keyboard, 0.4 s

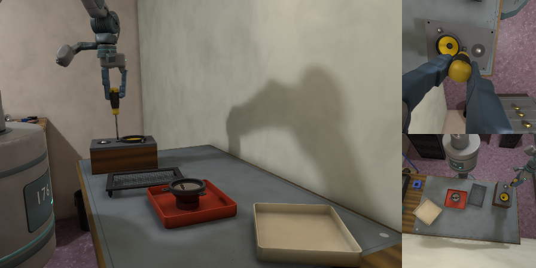R -322 81 1126, 0 100 -1, -99 0 -12, 29. Base. Camera 1140, 0 19 98, 100 2 0

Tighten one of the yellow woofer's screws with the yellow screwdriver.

> d4 w11 e46 x29
